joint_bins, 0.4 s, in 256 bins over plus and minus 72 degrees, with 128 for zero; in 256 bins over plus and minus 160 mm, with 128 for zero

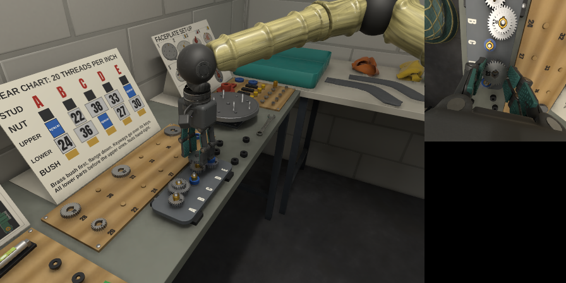R joints 107 33 71 98 -78 -78 -29, 765 -79 80, 0 0 -100, 100 1 0, 46. Torso joints 565. Camera 356 402 509, 51 -67 -53, -79 -61 1

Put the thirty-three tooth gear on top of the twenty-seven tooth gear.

128 128 128 128 128 129 128 84 128
